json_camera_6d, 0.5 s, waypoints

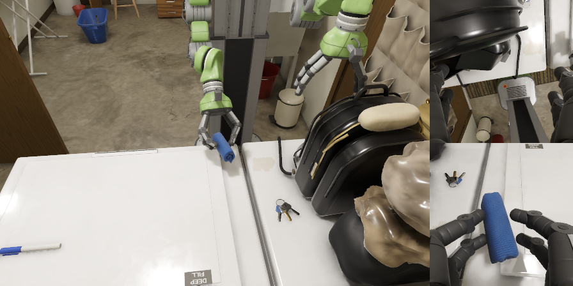R 18 3 814, 14 98 -11, -98 12 -15, 30, tips 19 -27 145, 18 19 144, -18 27 144, -18 -26 145. L 280 -132 696, -3 75 66, -100 -8 5, 126, tips 18 74 147, 18 -74 147, -18 -74 147, -18 74 147. Camera 655, 2 -70 -71
{"right": {"position": [0.018, 0.003, 0.814], "rotation": [0.131, -0.129, -0.983, -0.982, 0.121, -0.146], "gripper": 0.030, "thumb": [0.019, -0.027, 0.145], "index": [0.018, 0.019, 0.144], "middle": [-0.018, 0.027, 0.144], "ring": [-0.018, -0.026, 0.145]}, "left": {"position": [0.280, -0.132, 0.696], "rotation": [-0.093, 0.653, -0.752, -0.995, -0.084, 0.049], "gripper": 0.126, "thumb": [0.018, 0.074, 0.147], "index": [0.018, -0.074, 0.147], "middle": [-0.018, -0.074, 0.147], "ring": [-0.018, 0.074, 0.147]}}

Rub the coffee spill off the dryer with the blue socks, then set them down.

{"right": {"position": [-0.061, 0.054, 0.793], "rotation": [0.061, -0.126, -0.990, -0.997, 0.039, -0.067], "gripper": 0.033, "thumb": [0.019, -0.028, 0.145], "index": [0.018, 0.020, 0.144], "middle": [-0.018, 0.028, 0.144], "ring": [-0.018, -0.027, 0.145]}, "left": {"position": [0.281, -0.133, 0.696], "rotation": [-0.093, 0.653, -0.752, -0.995, -0.083, 0.050], "gripper": 0.126, "thumb": [0.018, 0.074, 0.147], "index": [0.018, -0.074, 0.147], "middle": [-0.018, -0.074, 0.147], "ring": [-0.018, 0.074, 0.147]}}
